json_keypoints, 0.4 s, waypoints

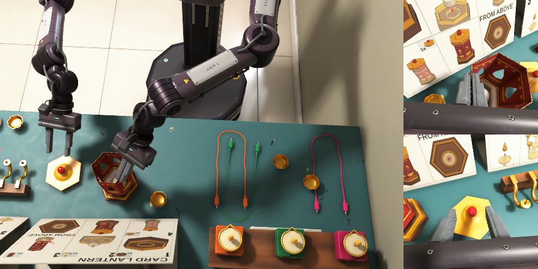R 709 -256 913, 78 4 -62, 5 -100 0, 46. L 755 -29 976, 66 -26 -71, -37 -93 0, 1. Camera 1007 241 2035, -37 -7 -92, -24 97 2
{"right": {"points": [614.6, -260.7, 987.0, 707.0, -223.1, 912.6, 710.3, -288.8, 912.5]}, "left": {"points": [676.3, 2.1, 1060.8, 751.0, -39.2, 975.8, 758.9, -19.5, 975.8]}}

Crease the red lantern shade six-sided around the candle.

{"right": {"points": [615.1, -260.5, 986.7, 707.5, -222.8, 912.4, 710.8, -288.5, 912.3]}, "left": {"points": [676.7, 3.2, 1051.3, 751.9, -38.4, 967.0, 759.4, -19.9, 967.0]}}
